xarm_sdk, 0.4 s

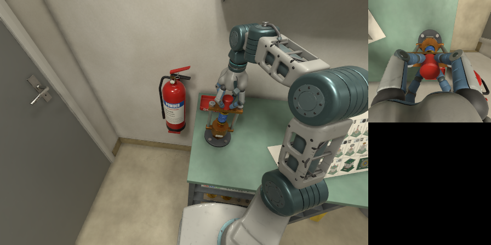R 539 61 1076, 0 0 -100, 72 70 0, 36, tips 0 -27 156, 28 0 157, 0 28 157, -27 0 157. Base. Camera 15 173 1560, 63 8 -78, 13 -99 0
arm.set_servo_cartesian([539.5, 61.1, 1075.8, 180.0, 0.1, 134.1])
arm.set_gripper_position(190)
arm.move_thumb(0.0, -26.7, 156.5)
arm.move_index(27.5, 0.0, 157.1)
arm.move_middle(0.0, 28.1, 156.9)
arm.move_ring(-27.4, 0.0, 156.5)
base.move(0.0, 0.0, 0.0)

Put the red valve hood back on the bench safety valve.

arm.set_servo_cartesian([540.2, 61.2, 1061.0, 180.2, 0.1, 134.1])
arm.set_gripper_position(108)
arm.move_thumb(0.0, 1.4, 141.4)
arm.move_index(-14.7, 0.0, 130.0)
arm.move_middle(0.0, -14.1, 129.8)
arm.move_ring(11.6, 0.0, 131.5)
